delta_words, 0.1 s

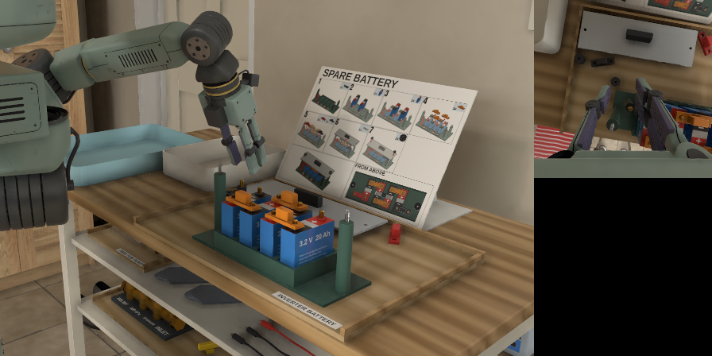R -34 322 1104, 25 91 32, 79 -1 -61, 40. Base. Camera 471, 1 31 95, 100 -2 0

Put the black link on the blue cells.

R right 1 down 21 away 49 tipaway 1 ccw 4 B500500500
